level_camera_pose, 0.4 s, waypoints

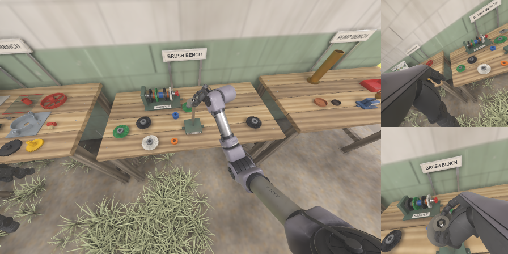R 23 512 544, -69 72 5, 18 10 98, 20, tips 16 23 124, 23 70 125, 5 45 63, -12 43 55, -28 40 50. L -383 320 35, 0 100 0, 46 0 -89, 96, tips 15 12 123, 26 -105 124, 5 -106 125, -16 -106 122, -40 -102 103. Base. Head -27 55. Camera 782, 0 82 57, 100 0 0
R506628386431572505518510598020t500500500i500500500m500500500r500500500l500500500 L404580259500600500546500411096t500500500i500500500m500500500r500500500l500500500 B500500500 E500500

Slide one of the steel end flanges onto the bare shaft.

R506629386431572505518510598004t504522494i498478493
